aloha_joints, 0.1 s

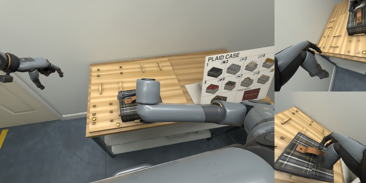R joints 26 49 -61 135 7 -96 88, 444 -107 134, 1 -1 -100, 97 -23 1, 8, tips 16 28 108, 25 60 110, 6 45 64, -14 43 57. L joints 62 91 -71 114 103 -39 -15, 563 273 214, 1 -1 -100, -68 74 -1, 49, tips 17 -2 124, 28 -90 124, 6 -44 75, -13 -40 67. Torso joints 707. Base. Head -13 55. Camera 120 -16 650, 56 -13 -82, -22 -98 0
[1.083, 1.588, -1.231, 1.996, 1.799, -0.676, -0.270, 0.51, 0.017, -0.002, 0.124, 0.028, -0.090, 0.124, 0.006, -0.044, 0.075, -0.013, -0.040, 0.067, 0.449, 0.863, -1.067, 2.357, 0.130, -1.682, 1.533, 0.08, 0.016, 0.028, 0.108, 0.025, 0.060, 0.110, 0.006, 0.045, 0.064, -0.014, 0.043, 0.057, 0.707, 0.000, 0.000, 0.000, -0.222, 0.960]

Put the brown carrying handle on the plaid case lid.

[1.083, 1.587, -1.231, 1.995, 1.799, -0.677, -0.270, 0.51, 0.017, -0.002, 0.124, 0.028, -0.090, 0.124, 0.006, -0.044, 0.075, -0.013, -0.040, 0.067, 0.449, 0.863, -1.067, 2.356, 0.131, -1.681, 1.532, 0.00, 0.017, 0.032, 0.106, 0.024, 0.053, 0.107, 0.006, 0.045, 0.064, -0.013, 0.042, 0.057, 0.706, 0.000, 0.000, 0.000, -0.221, 0.960]
